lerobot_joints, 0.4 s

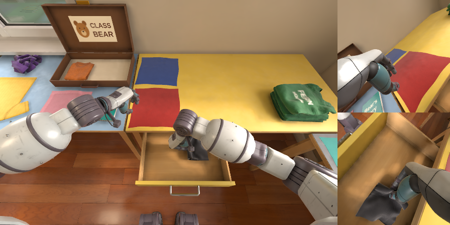R joints 50 35 -63 116 39 -92 -24, 438 -94 664, 0 -56 -83, 1 83 -56, 0, tips 21 43 153, 30 60 154, 8 60 153. L joints 38 58 -38 131 22 -51 40, 586 178 843, 24 -11 -96, -88 39 -26, 30, tips 21 -33 153, 30 -83 155, 6 -83 154. Torso joints 466. Base. Head 0 58. Camera 193 0 1410, 53 0 -85, 0 -100 0
{"right_j1.pos": 49.5, "right_j2.pos": 34.9, "right_j3.pos": -62.7, "right_j4.pos": 115.9, "right_j5.pos": 39.0, "right_j6.pos": -92.0, "right_j7.pos": -24.3, "right_grip.pos": 0, "right_thumb_x.pos": 20.5, "right_thumb_y.pos": 43.3, "right_thumb_z.pos": 153.2, "right_index_x.pos": 30.3, "right_index_y.pos": 60.0, "right_index_z.pos": 154.1, "right_middle_x.pos": 7.5, "right_middle_y.pos": 59.5, "right_middle_z.pos": 152.8, "left_j1.pos": 37.7, "left_j2.pos": 58.0, "left_j3.pos": -38.1, "left_j4.pos": 130.8, "left_j5.pos": 22.2, "left_j6.pos": -50.8, "left_j7.pos": 39.7, "left_grip.pos": 25, "left_thumb_x.pos": 21.4, "left_thumb_y.pos": -32.8, "left_thumb_z.pos": 153.1, "left_index_x.pos": 29.9, "left_index_y.pos": -83.0, "left_index_z.pos": 154.6, "left_middle_x.pos": 5.9, "left_middle_y.pos": -83.5, "left_middle_z.pos": 154.2, "t1.pos": 465.6, "forward.pos": 0.0, "left.pos": 0.0, "turn_left.pos": 0.0, "pan.pos": 0.1, "tilt.pos": 58.0}

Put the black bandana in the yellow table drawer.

{"right_j1.pos": 48.7, "right_j2.pos": 35.6, "right_j3.pos": -61.6, "right_j4.pos": 116.2, "right_j5.pos": 40.2, "right_j6.pos": -89.2, "right_j7.pos": -25.2, "right_grip.pos": 0, "right_thumb_x.pos": 22.5, "right_thumb_y.pos": 48.3, "right_thumb_z.pos": 150.2, "right_index_x.pos": 29.3, "right_index_y.pos": 68.0, "right_index_z.pos": 154.1, "right_middle_x.pos": 5.5, "right_middle_y.pos": 72.5, "right_middle_z.pos": 153.8, "left_j1.pos": 37.7, "left_j2.pos": 58.0, "left_j3.pos": -38.1, "left_j4.pos": 130.8, "left_j5.pos": 22.2, "left_j6.pos": -50.8, "left_j7.pos": 39.7, "left_grip.pos": 25, "left_thumb_x.pos": 21.4, "left_thumb_y.pos": -32.9, "left_thumb_z.pos": 153.1, "left_index_x.pos": 29.9, "left_index_y.pos": -83.0, "left_index_z.pos": 154.7, "left_middle_x.pos": 6.0, "left_middle_y.pos": -84.0, "left_middle_z.pos": 154.3, "t1.pos": 465.6, "forward.pos": 0.0, "left.pos": 0.0, "turn_left.pos": 0.0, "pan.pos": 0.1, "tilt.pos": 58.0}
